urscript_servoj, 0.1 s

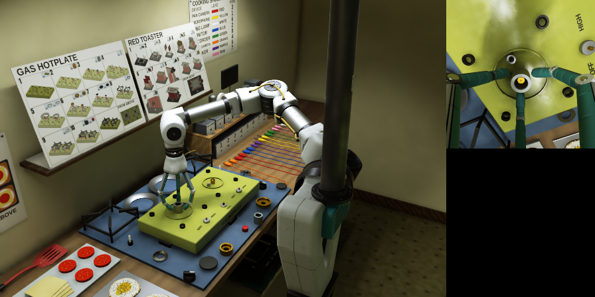R joints 111 41 -115 89 -76 78 100, 563 -166 97, 0 0 -100, -57 82 0, 41, tips 0 -27 199, 23 13 199, -23 13 200. Torso joints 341. Base. Camera -216 776 914, 48 -76 -44, -85 -53 -1
servoj([1.9397, 0.7075, -2.0013, 1.5602, -1.3270, 1.3669, 1.7413])
rq_move(196)
set_thumb([0.000, -0.027, 0.199])
set_index([0.023, 0.013, 0.199])
set_middle([-0.023, 0.013, 0.200])
set_torso([0.341])
set_base([0.000, 0.000, 0.0000])

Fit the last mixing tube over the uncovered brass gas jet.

servoj([1.9587, 0.7165, -1.9953, 1.5723, -1.3185, 1.3850, 1.7438])
rq_move(192)
set_thumb([0.000, -0.029, 0.199])
set_index([0.025, 0.014, 0.199])
set_middle([-0.024, 0.014, 0.200])
set_base([0.000, 0.000, -0.0001])
